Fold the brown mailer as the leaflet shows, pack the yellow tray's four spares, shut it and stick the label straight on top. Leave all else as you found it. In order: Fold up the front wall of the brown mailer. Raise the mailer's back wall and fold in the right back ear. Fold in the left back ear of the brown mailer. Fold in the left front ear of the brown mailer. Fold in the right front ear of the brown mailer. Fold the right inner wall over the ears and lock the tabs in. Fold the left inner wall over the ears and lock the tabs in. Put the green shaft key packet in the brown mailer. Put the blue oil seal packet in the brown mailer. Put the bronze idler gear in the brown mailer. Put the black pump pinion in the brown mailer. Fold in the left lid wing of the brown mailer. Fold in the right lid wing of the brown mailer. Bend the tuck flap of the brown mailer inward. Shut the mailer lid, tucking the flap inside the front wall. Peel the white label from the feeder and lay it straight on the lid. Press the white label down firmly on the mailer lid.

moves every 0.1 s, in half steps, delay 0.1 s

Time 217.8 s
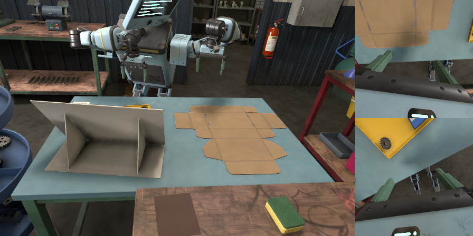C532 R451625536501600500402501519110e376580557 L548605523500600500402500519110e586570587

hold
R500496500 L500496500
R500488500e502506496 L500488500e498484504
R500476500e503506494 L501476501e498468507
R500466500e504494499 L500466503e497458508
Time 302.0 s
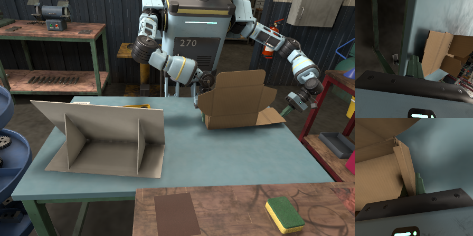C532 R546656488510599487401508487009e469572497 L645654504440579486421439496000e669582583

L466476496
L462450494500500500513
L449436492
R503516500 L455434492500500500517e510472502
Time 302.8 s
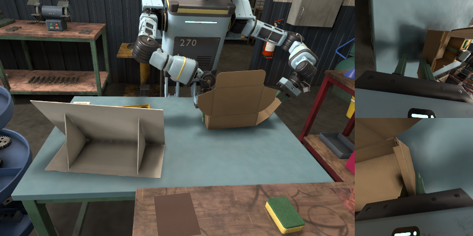C532 R546656488508599487401506488009e470572497 L629633502447584486416446495035e672574584

R500518500500500508500 L441466492503498470500
R500518500500500508500 L440474490504498472513
R500518500500500508500 L438484492504496472500
L438492492504496469503
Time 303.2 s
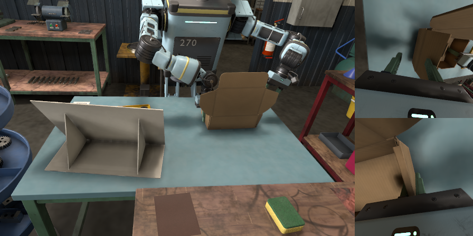C532 R546656488504599486401502488009e473572497 L617627500464593487407463492061e670573577

L449502495506498468500
L461508495504498466500
L465516494504498469500
L465526494503498473500e463508445
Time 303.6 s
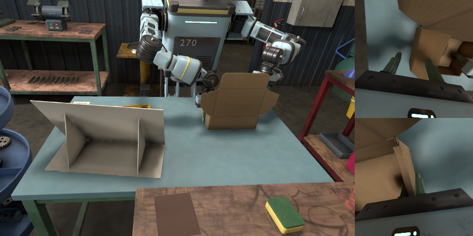C532 R546656488502599486401500487009e474571497 L605626499491599490401490489064e664574563

L465544491494498484500e470516465
L466560490486498494500
L479564492486500499500
L492556494487500501500
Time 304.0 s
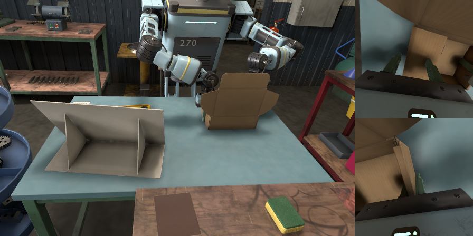C532 R546656488502599486401500487009e474571497 L599634498502599485401501488064e658578555

L507550496487500498500
L519546497486500497500
L522540494482498492500
L517536492479496486496
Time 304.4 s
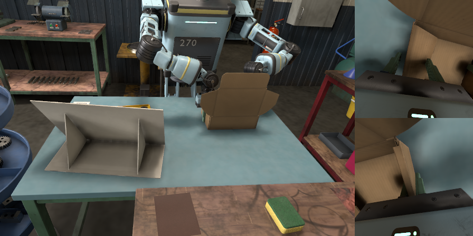C532 R546656488501599486401500487009e474571497 L599646497504596473401501488065e658583558

L513530491478496485500
L510522491478494485492
L509514492477494483500
L509506492478494485493
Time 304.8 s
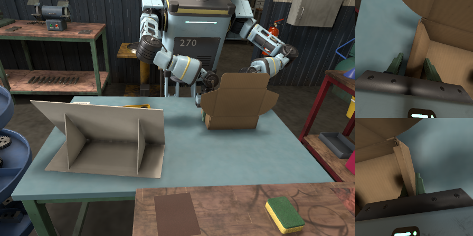C532 R546656488501599486401500487009e474571497 L602651495516589458402509483055e657588560

L517500495486496491500e504500504
L531496499e516486512
R500518500 L550494501500500500497e529478525
L562494503501498499500
